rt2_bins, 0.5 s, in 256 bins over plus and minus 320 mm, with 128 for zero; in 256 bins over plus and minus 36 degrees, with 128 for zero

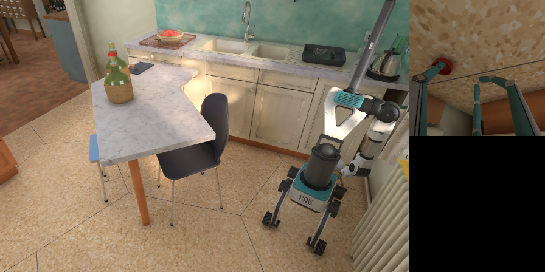R 512 -129 40, 47 -11 -88, 65 72 26, 65, tips 0 -92 200, 11 6 200, -10 6 199. Base. Camera -1361 -69 1611, 65 47 -60, 58 -81 1

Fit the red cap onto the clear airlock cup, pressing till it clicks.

0 126 119 139 132 151 128 160 128 128 128 128 128 128 128 128 128 128 128 128
